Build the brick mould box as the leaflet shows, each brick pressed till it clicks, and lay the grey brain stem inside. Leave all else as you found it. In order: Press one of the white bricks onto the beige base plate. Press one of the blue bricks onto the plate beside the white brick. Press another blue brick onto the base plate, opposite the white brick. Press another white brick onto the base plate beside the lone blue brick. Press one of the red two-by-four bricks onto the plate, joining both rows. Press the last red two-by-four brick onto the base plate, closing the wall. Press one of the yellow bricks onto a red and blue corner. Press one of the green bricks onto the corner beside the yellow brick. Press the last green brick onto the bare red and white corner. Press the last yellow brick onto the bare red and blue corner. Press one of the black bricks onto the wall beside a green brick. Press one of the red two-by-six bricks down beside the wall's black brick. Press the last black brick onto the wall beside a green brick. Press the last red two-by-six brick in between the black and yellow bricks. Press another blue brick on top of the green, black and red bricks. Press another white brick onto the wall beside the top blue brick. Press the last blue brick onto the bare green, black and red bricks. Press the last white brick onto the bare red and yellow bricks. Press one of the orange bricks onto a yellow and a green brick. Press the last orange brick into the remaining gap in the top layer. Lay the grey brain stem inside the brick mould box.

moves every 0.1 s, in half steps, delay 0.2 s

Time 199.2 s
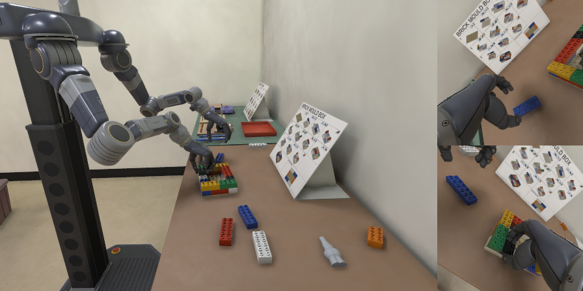C519 R480608484500600500599500511025t514525624i524565625m505566624r490543556l478542551e427552406 L496592534500600500402500518058t515490624i524417625m506417625r490460566l478461560e408559582

R498508498
R498504498e506496500
R498500498
hold
hold
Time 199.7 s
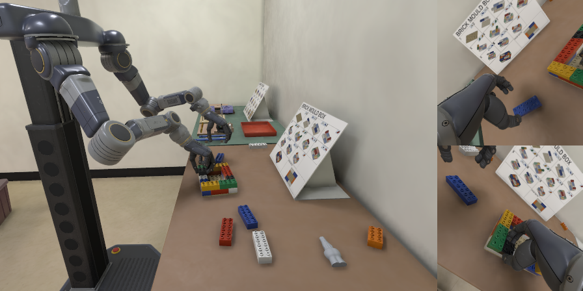C519 R480608484500600499599500511026t514525624i524565625m506566625r490543556l478542551e428551406 L496592534500600500402500518058t515490624i524417625m506417625r490460566l478461560e408560582

R496500498t503525492i498488496m500488495
Rt501507499i499496499m500496499
R498498500t500499500i500501500m500501500
Rt500498500i500502500m499502500
Rt500497500i500503500m500503500
Rt500496500i500504500m500504500
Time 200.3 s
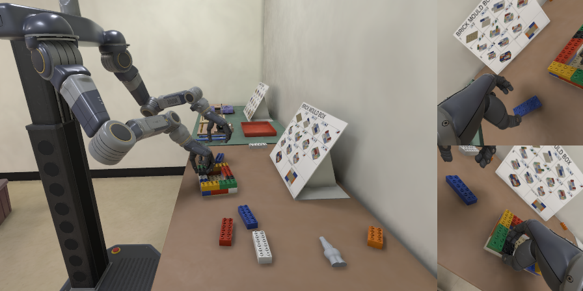C519 R480607484499600499599501510030t513523624i524567625m506568625r490543556l478542551e428551406 L496592534500600500402500518058t515490624i524417625m506417625r490460566l478461560e407560582

Rt501488500i500512500m500512500r500498504l500499501
Rt501488500i500514500m500513500r500499504l501498505
R498500498t501491500r500498507l500498504
Rm500505500l501498506
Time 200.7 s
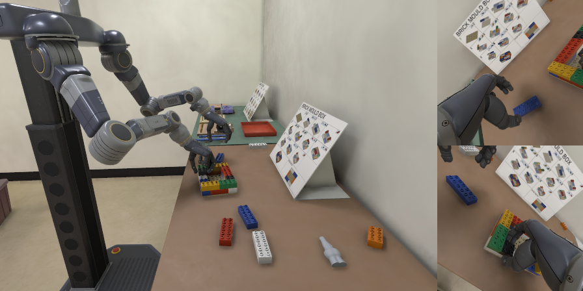C519 R480607484499600499599501510050t514513624i524578625m506578625r490541559l478541552e428551406 L496592534500600500402500518058t515490624i524417625m506417625r490460566l478461560e407560582

Rt501499500i500502500r500499505
Rr500500502l501500504
Rr500500502l500500502
R498498500
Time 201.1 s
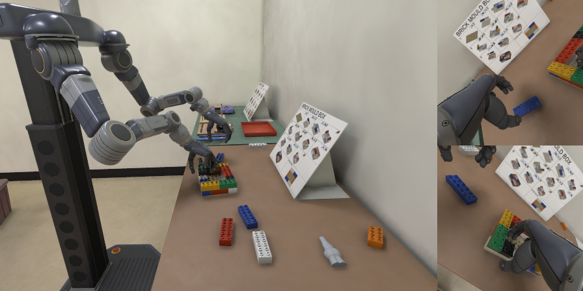C519 R479608484499600499599501510059t515510624i524583625m506583625r490540565l479539559e428551406 L496592534500600500402500518058t515490624i524417625m506417625r490460566l478461560e407560582

R498496500
R498488500
R500478496
R503466484
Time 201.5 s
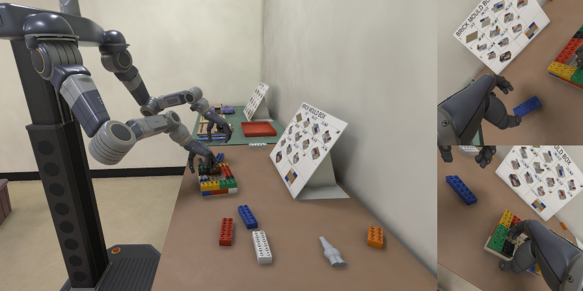C519 R479606484499600499599501510059t515510624i524583625m506583625r490540566l479539559e428551406 L496592534500600500402500518058t515490624i524417625m506417625r490460566l478461560e407560582

R508462465500502500500
R516472437500504500500e485478455
R522484412500506500500e472476440
R525494398500508500500e462476437
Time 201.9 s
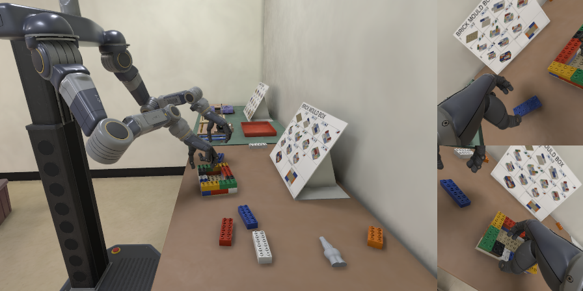C519 R482599473500600499600501508059t515510624i524583625m506583625r490540566l479539559e427548400 L496592534500600500402500518058t515490624i524417625m506417625r490460566l478461560e407560582

R527498394500508500500e456476439
R527500392500506500500e456474445
R529500392500508500500e458472449
R529498392500508500500e463470456
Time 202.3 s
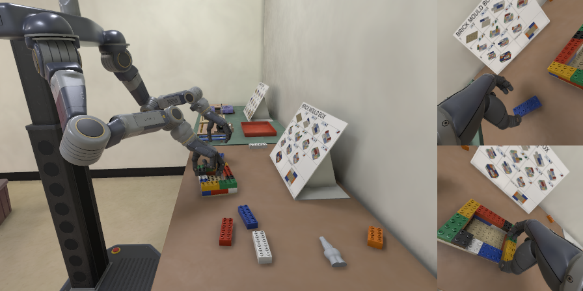C519 R489599450499600500600501503059t515510624i524583625m506583625r490540566l479539559e417543386 L496592534500600500402500518058t515490624i524417625m506417625r490460566l478461560e407560582

R527498394500508500500e467470462
R525500396500508498500e472470468
R525502402500506498500
R524502406500506500500
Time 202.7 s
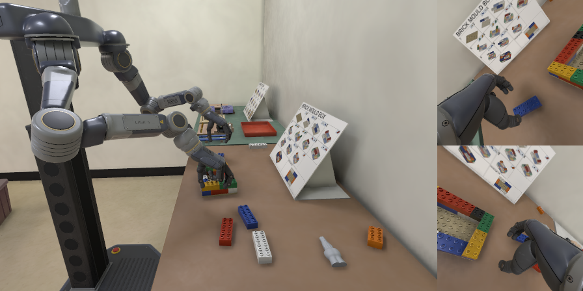C519 R494599430500600500600500497059t515510624i524583625m506583625r490540566l479539559e409536378 L496592534500600500402500518058t515490624i524417625m506417625r490460566l478461560e407560582

R524504410500506500500
R522508416500506500500
R519510423500506500500e499482490
R516516435500506498500e504486494
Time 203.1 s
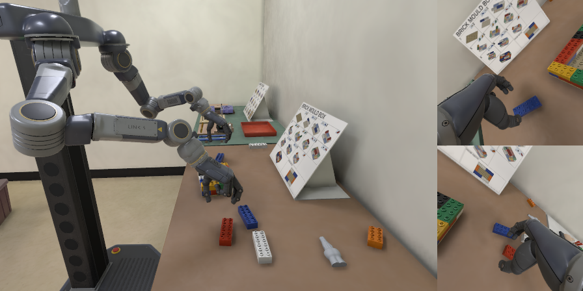C519 R500601408499600500600501492059t515510624i524583625m506583625r490540566l479539559e406532374 L496592534500600500402500518058t515490624i524417625m506417625r490460566l478461560e407560582

R512520445
R508520467
R503514486
R498508498
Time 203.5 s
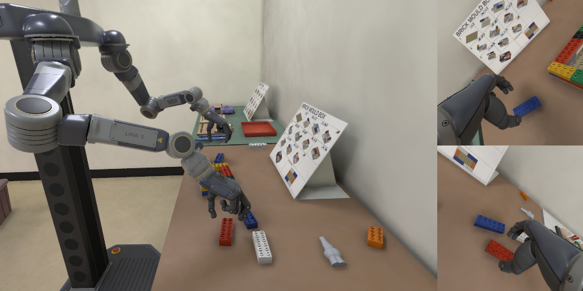C519 R503605398500600500600500490059t515510624i524583625m506583625r490540566l479539559e406530373 L496592534500600500402500518058t515490624i524417625m506417625r490460566l478461560e408560582

hold
R498498502500502500500
hold
hold
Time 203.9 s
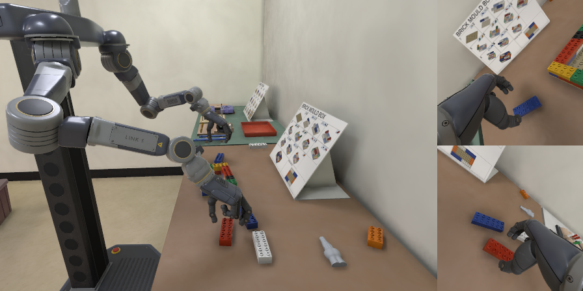C519 R503606397500600500599500490059t515510624i524583625m506583625r490540566l479539559e406530373 L496592534500600500402500518058t515490624i524417625m506417625r490460566l478461560e408560582

hold
hold
R498498502
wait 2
R498500502t500501500i500499500m500499500
R496510500t500510500i500491500m500491500
R492520499t500513500i500488500m500488500
R492526497t500512500i500488500m500488500
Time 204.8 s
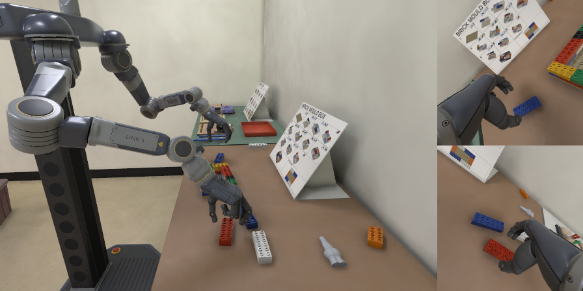C519 R503607397500600500599500490055t515511624i524581625m506581625r490540566l479539559e406531374 L496592534500600500402500518058t515490624i524417625m506417625r490460566l478461560e408560582

R494526498t500510500i500489500m500490500
R496520500t500504500i500495500m500495500
R498514500t500503500i500496500m500496500
Rt500504499i500497499m500498499
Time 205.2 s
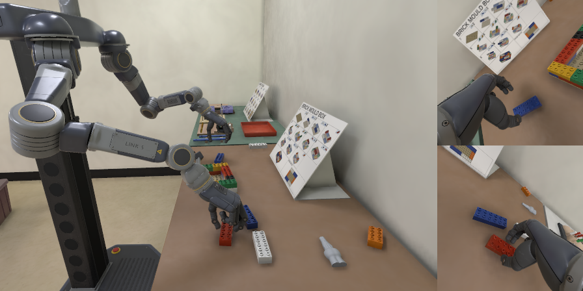C519 R502612397500600500599500490029t515524625i524568626m506568625r490540566l479539559e405534375 L496592534500600500402500518058t515490624i524417625m506417625r490460566l478461560e408560582

Rt501515496i499492498m500493498r500500498l500501498
Rt502525492i498488496m500489495r500500497l501500497
Rt502524493m500490496l501501497
Ri498487497m499489496r500500497l501501497
Rt502522494i499488497r500500497
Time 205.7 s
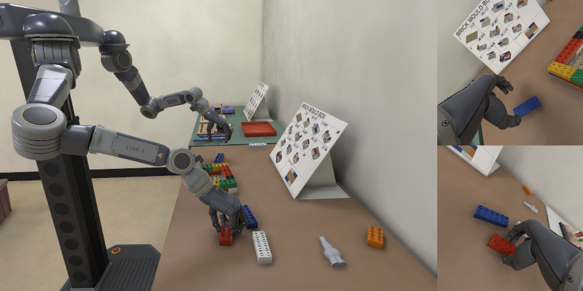C519 R502613397500600500599500490026t515525624i523567625m507567625r490540563l479539557e406534375 L496592534500600500402500518058t515490624i524417625m506417625r490460566l478461560e408560582

Rt502521494m499490497l500500498
Rt502520494i499489497m500491497r500500497l500500498
Rt502518495i499490497m500492497l500500498
Rt502516496i499491498m500493498r500501497l500501498
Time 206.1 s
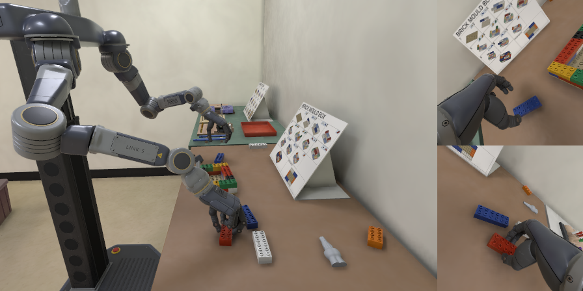C519 R502613397500600500599500490026t515525624i524566625m506566625r490540560l479540554e406534375 L496592534500600500402500518058t515490624i524417625m506417625r490460566l478461560e408560582

Rt501515496i499492498l500501498
R498500502r500501498
Rt501514497m500494498l500501499 L498502500
R498494502t501513497r499501499 L498516500
R498486502i499493498 L498532502
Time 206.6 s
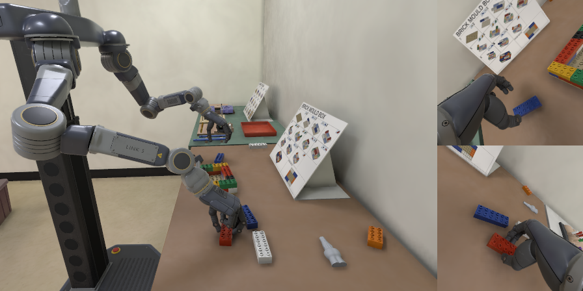C519 R502613397500600500599500490027t515525624i524567626m506567625r490541557l478541551e406534375 L496592534500600500402500518058t515490624i524417625m506417625r490460566l478461560e407560582

R496468504r500501499 L500550502
R495454510r500501499e501476488 L500560502
R492448527498498500500 L498550502500502500500
R487448545498496502500 L498528502
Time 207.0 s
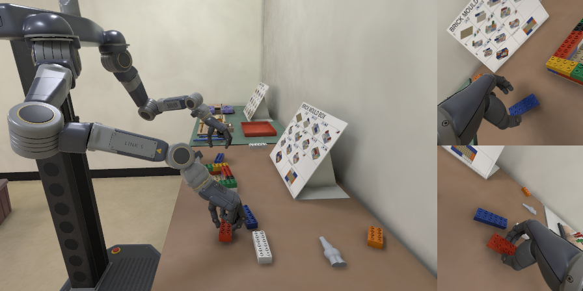C519 R501606399500600500599500490027t515525624i524566625m507567625r490542556l478542551e405532373 L497604534500600500402500518058t515490624i524417625m506417625r490460566l478461560e404562579

R482456565498494502500 L498512502
R478468582498490502500
R472480594498488504500t502514496e523504510
R471488600498490504500e531508516
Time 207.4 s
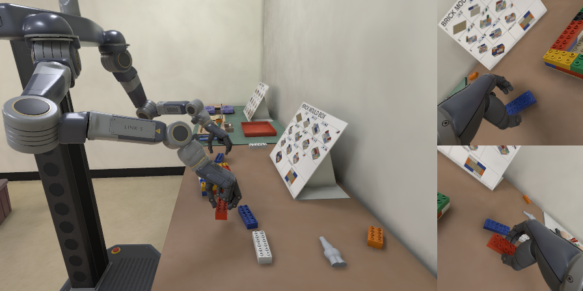C519 R497598414499600499600501496027t515525624i524566625m507567625r490543556l478542551e406530373 L497606534500600500402500519058t515490624i524417625m506417625r490460566l478461560e403563579

R471496606498490502500e536516522
R469500608498488502500t501516497i499491498m499493498e542522529
R470500610498488504500t501518495m499492497e547522535
R469498608498488504500i499490497e551522541
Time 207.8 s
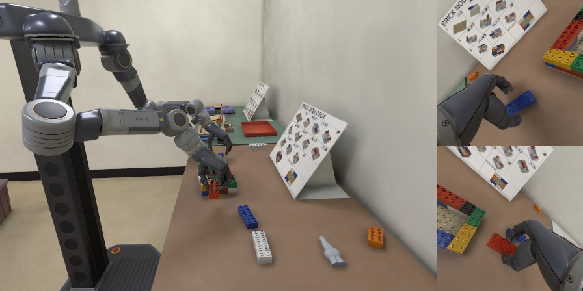C519 R491597437496600497600504504027t515525624i524566625m506567625r490543556l478542551e413534378 L497606534500600500402500519058t515490624i524417625m506417625r490460566l478461560e403563579

R469498608498488502500t502517495e553520546
R469500606496488502500t502516496i499491497e554520552
R474504592498490502500e548518551
R479510572498492502500e535516544
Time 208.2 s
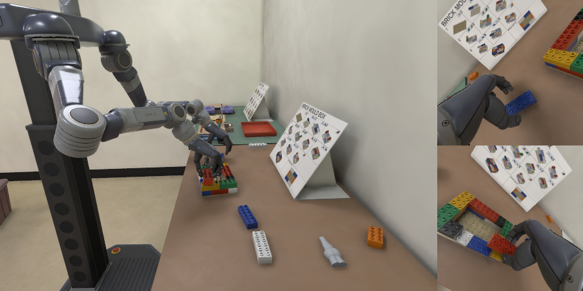C519 R485597460494600494599506513027t515525624i524566625m506566625r490543556l478542551e424538387 L497606534500600500402500519058t515490624i524417625m506417625r490460566l478461560e403563579

R487512541e520510529
R493510517500498500500
R496506502
Rt502518496
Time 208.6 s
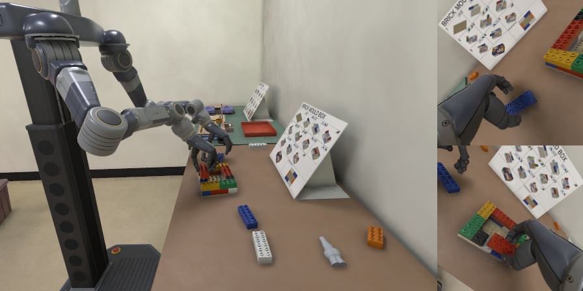C519 R482600468494600493599507515027t516525624i524566625m506566625r490543556l478542551e429541394 L497606534500600500402500519058t515490624i524417625m506417625r490460566l478461560e403563578

hold
hold
R498508500502498500500t501517496
R498514500502496498500
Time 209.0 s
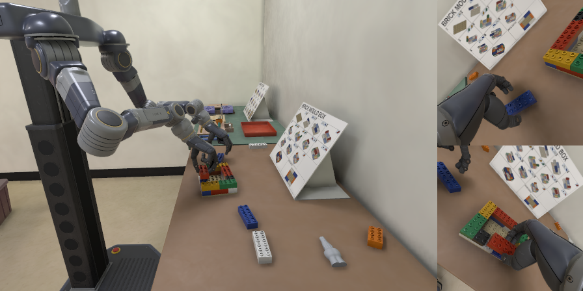C519 R482600468494600493599507516027t516525624i524566625m506566625r490543556l478542551e429541394 L497606534500600500402500519058t515490624i524417625m506417625r490460566l478461560e403563578

R498512500t501515496i498492498m500493498
R498506502
R498504502502500498500m500494498
R496506500506500496500i499492498
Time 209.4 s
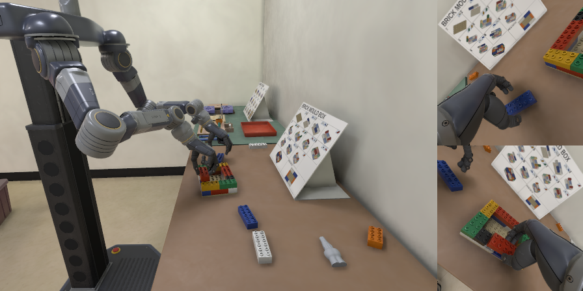C519 R483602468495600494598506517027t515525624i523567625m506566625r490543556l478542551e428542394 L497606534500600500402500519058t515490624i524417625m506417625r490460566l478461560e403563579

R494512496510500493500
R494514496509500491500
R496512496506500494500
R498508498
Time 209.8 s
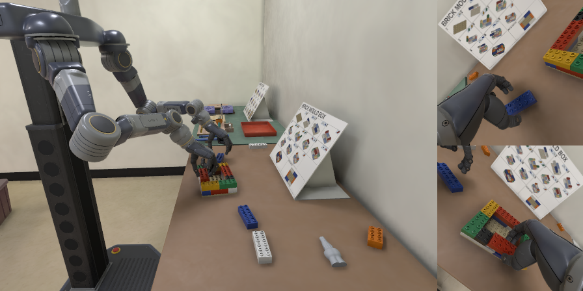C519 R482605468500600500598500518027t515525624i523567625m506567625r490543556l478542551e423544392 L497606534500600500402500519058t515490624i524417625m506417625r490460566l478461560e403563579

R500506500
R500508500
hold
Rt501517496i499492498m500493498
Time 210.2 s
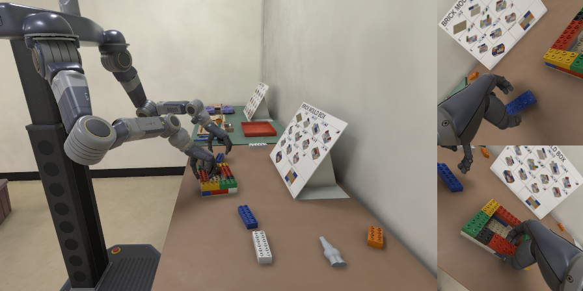C519 R482606468501600500598499518027t515524624i523566625m506566625r490543556l478542551e422545392 L496606534500600500402500519058t515490624i524417625m506417625r490460566l478461560e403563578

Rt501518495i499491498
Rt501519495
Rt501514496i499493498m500494498 L498500500t500494500i500505500m500504500
R498502500t500505499i500498499m500498499 L500510500t500487500i500512500m500512500
R498500500t500499500i500501500m500501500 L500520498t500487500i500512500
R498498500t500498500i500502500m500502500 L500526498t500489500i499512500m500512500
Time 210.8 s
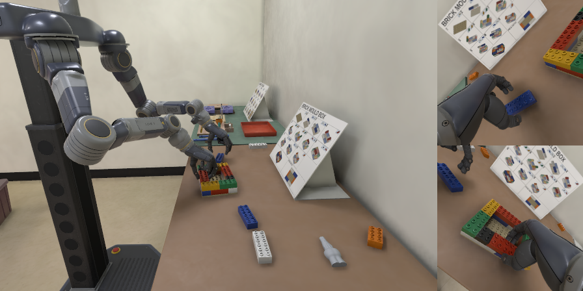C519 R482606468501600500598499518027t515524624i523566625m506566625r490543556l478542551e422545392 L497607534500600500402500519049t515485624i524421625m506421625r490460566l478461560e403563578

R498496500t500497500i500503500m500503500 L498526498t500492500i499505500m500505500
R498488500t500496500i500504500m500504500 L498520500t500498500i500505500m500504500e500502500
R498478500 L498512500t500502500i500501500m500501500e502500502
R498472500t500499500i500504500m500504500r500500503l501498502 L498506502500498500500t501490497i499507498m500506498r500500499l501500499e502500500
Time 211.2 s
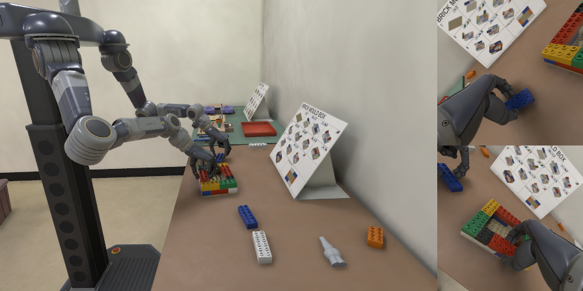C519 R482606468500600500598500518033t515521624i523569625m506569625r490543556l478542551e422545392 L497612534500600500402500519029t515475624i523431625m506431625r490460566l478461560e402564577

R502472500r500499504l500499502 Lt502476493i498512497m500511496r500500497l501500497
R522482502500502500500r500498507l501498506e523486506 Lt503469489i498515495m499513494
R539492507l500500504 L498500500t503471490m499512495r500500497
R533504508500502502500r500500504l500499502 Lm499513495r500500497l501499497
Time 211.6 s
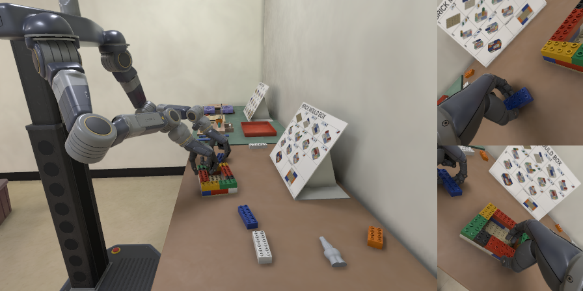C519 R484600468501600500599499517039t515520624i523573625m506573625r490541560l478540554e425543392 L497613534500600500402500518026t515474624i523433625m506433624r490460563l479461557e402564577

R516512503r500500502l500500502 Lt503473491i499514496m500512496
R504516500r500500502 Lt503475492i499513497r500500497
R500520500 Lt502477493i499512497m500510497r500500497l500500498
R498522500r500500502l500500502 Lt502479494i499511497l500500498
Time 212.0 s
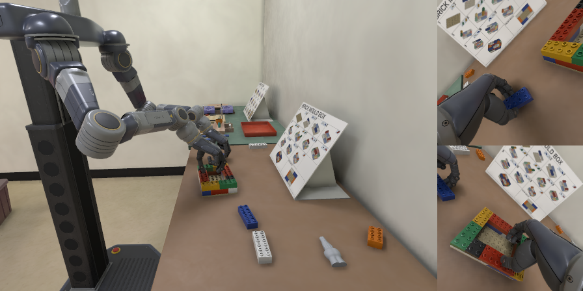C519 R489602469499600500599501516039t515520624i523574625m506573625r490541564l478540558e427542394 L497613534500600500402500518026t515474624i524433625m506433625r490460560l479460554e402564577

R498526498 Lt502481494i499510497m500509497r500499497l500500498
R498534498 Lt502483495i499509497m500508497l500499498
R498540498t501500501 Lt501484496i499508498m500507498
R498540496l501499500 Lr499499499
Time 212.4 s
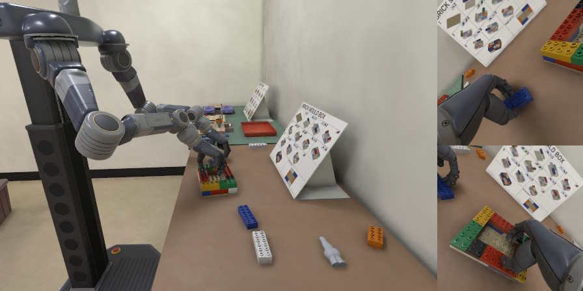C519 R489604469499600501599501516039t514520623i523574625m506573625r490541566l478540559e427543395 L496613534500600500402500518026t515474624i524433625m507433625r490459558l479460552e402564577

R496542496t502502502 Lt502483496i498509498m499508498l500499499
R498542496t503502502
Re490514503 Lm499508497r500498499
R498532494t505502502
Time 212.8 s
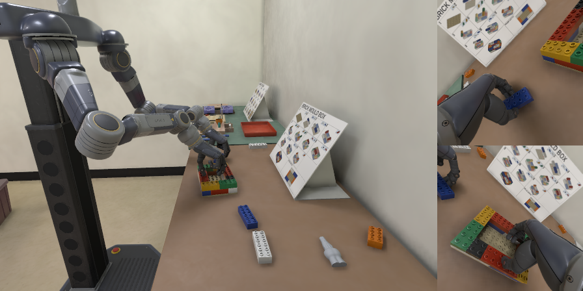C519 R489604470498600501599502517040t512519623i523574625m506573625r490541566l479539559e428543395 L496613534500600500402500518026t515475624i524433625m506433625r490458556l478459551e402564577

R496518494
R498502494t505502502 Lt502484496i500508498m500507498
R498488498 Lt501484496m500506498
R498486500
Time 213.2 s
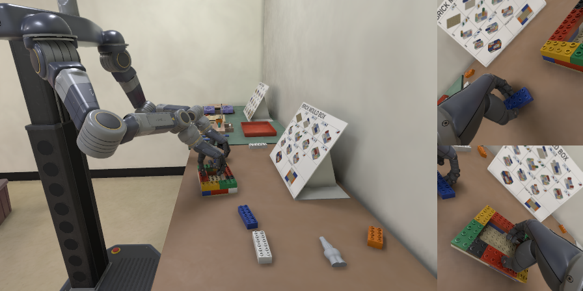C519 R489604469497600500599503517038t515520625i523574625m506573625r490541566l479539559e428543395 L497613534500600500402500518026t515475624i523433625m506433625r490457556l478458550e402564577

Rt501501500
R496496500t498499499
hold
hold
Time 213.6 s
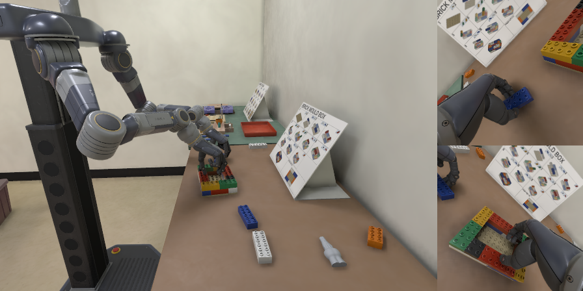C519 R489602469499600500599501516037t517521626i523574625m506573625r490541566l479539559e427543394 L497613534500600500402500518026t515475624i524433625m506433625r490457556l478458550e402564577

Rt499499499
R498500498
hold
hold
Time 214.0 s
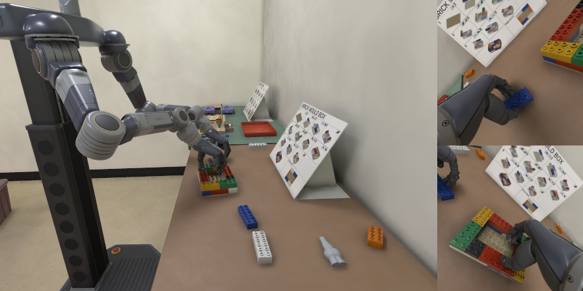C519 R489602469500600500599500516039t515520624i523574625m506573625r490541566l479539559e427543394 L497613534500600500402500518026t515475624i524433625m506433625r490457556l478458550e402564577

R500500500
hold
hold
R500492496t500491500i500509500m500509500
R501486488t500490500i500510500m500510500
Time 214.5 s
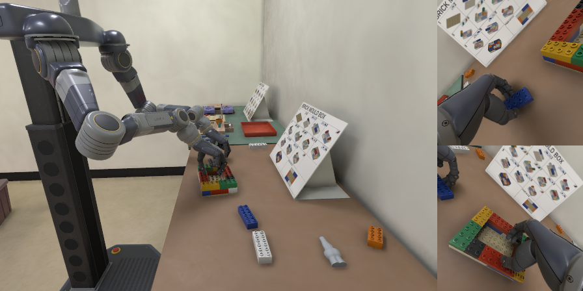C519 R489602469500600500599500516039t515520624i523574625m506573625r490541566l479539559e427543394 L497613534500600500402500518026t515475624i524433625m506433625r490457556l478458550e402564577

R513484461500502500500e494480476 L498494500
R525488432500504500500e485472463 L498486498
R532492410500504500500e477470457 L500472496
R535498399500504500500e473470458 L499460490
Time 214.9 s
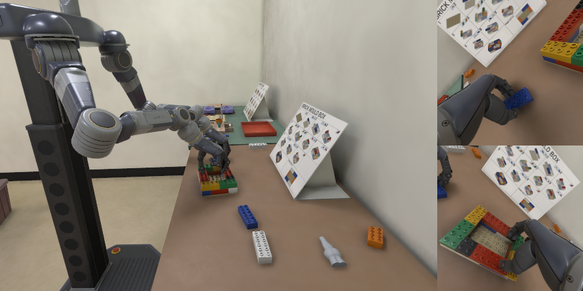C519 R493599458500600500599500514058t515510624i524583625m506583625r490541566l479539559e425539389 L497611534500600500402500518026t515475624i524433625m506433625r490457556l478458550e402564577

R539498397500504498500e475468462 L502452474500496500500
R539498397500504498500 L505448458500494500500
R539500395500504500500 L508456437502492500500
R539500395500504500500 L511468421500488500500
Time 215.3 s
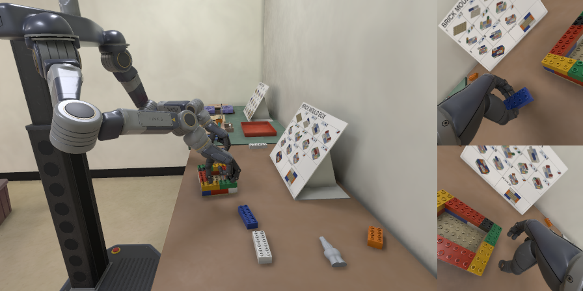C519 R502599435500600500599500511059t515510624i523583625m506583625r490541566l479539559e420532380 L498601527500600500401500515026t515475624i524433625m506433625r490457556l478458550e407562577

R539498397500504500500e497466482 L512480407500486498500e570486463
R539498399500504500500e503466486 L513486399500486498500
R537500401498504500500e503476492 L515492395500486498500
R536502407500504498500e508486497 L514498391500484500500
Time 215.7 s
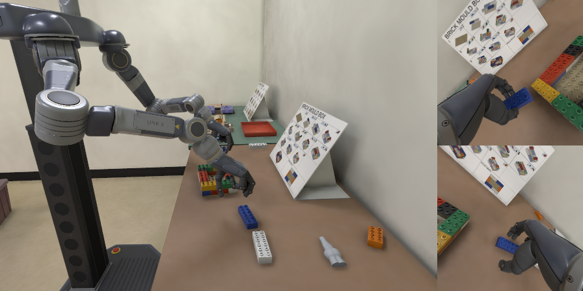C519 R510599415500600500600500509059t515510624i523583625m506583625r490541566l479539559e418525376 L501597509500600500400500506026t515475624i524433625m506433625r490457556l478458550e422560569

R534502413500504498500 L514500389500484500500
R530504416500504500500 L514498389498486498500
R527508424500504500500 L512498391498486498500
R525512432 L513500395500486498500t503484496e545456399
